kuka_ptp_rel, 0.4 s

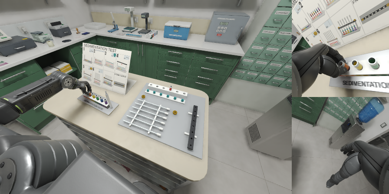R joints 4 123 5 133 83 -64 82, 416 -339 1116, 0 0 -100, 88 -48 0, 81, tips 13 -10 103, 18 89 104, 3 90 105, -11 90 102, -24 88 86. L joints 118 109 -123 95 69 -49 24, 386 620 927, 3 -4 -100, -87 -49 -1, 9, tips 13 -28 104, 20 -50 106, 6 -49 104, -8 -35 47, -18 -35 43. Torso joints 723. Base. Head 29 45. Camera 123 41 1397, 62 35 -70, 49 -87 0

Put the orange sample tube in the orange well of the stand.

R: PTP_REL {A1 -0.06, A2 0.03, A3 0.05, A4 -0.01, A5 0.02, A6 0.01, A7 0.02}
L: PTP_REL {A1 -0.15, A2 0.11, A3 0.08, A4 0.14, A5 -0.05, A6 0.05, A7 0.05}
L: GRIP(0.0)
